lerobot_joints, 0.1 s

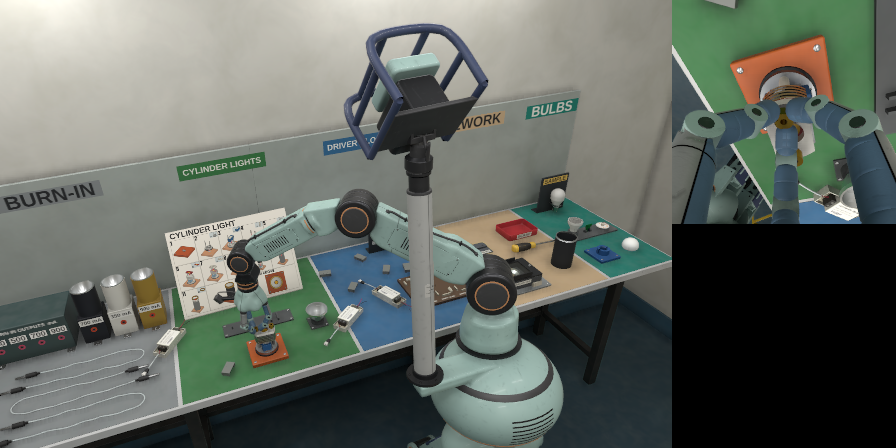R joints -61 53 64 -8 60 110, 293 566 106, 0 0 -100, 71 -71 0, 9, tips 0 -12 146, 12 4 146, -11 9 146. Torso joints 278. Base. Camera -864 642 1082, 83 -25 -49, -31 -95 -5
{"j1.pos": -61.3, "j2.pos": 52.5, "j3.pos": 64.2, "j4.pos": -8.1, "j5.pos": 59.8, "j6.pos": 110.1, "grip.pos": 7, "thumb_x.pos": 0.0, "thumb_y.pos": -12.4, "thumb_z.pos": 146.2, "index_x.pos": 11.5, "index_y.pos": 3.8, "index_z.pos": 145.9, "middle_x.pos": -10.6, "middle_y.pos": 8.6, "middle_z.pos": 146.3, "t1.pos": 277.8, "forward.pos": 0.0, "left.pos": 0.0, "turn_left.pos": 0.0}

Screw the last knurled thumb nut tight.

{"j1.pos": -61.3, "j2.pos": 52.5, "j3.pos": 64.2, "j4.pos": -8.0, "j5.pos": 59.9, "j6.pos": 125.5, "grip.pos": 0, "thumb_x.pos": 0.0, "thumb_y.pos": -6.2, "thumb_z.pos": 143.4, "index_x.pos": 2.1, "index_y.pos": 4.4, "index_z.pos": 142.0, "middle_x.pos": -5.6, "middle_y.pos": 0.0, "middle_z.pos": 141.8, "t1.pos": 277.8, "forward.pos": 0.0, "left.pos": 0.1, "turn_left.pos": 0.0}
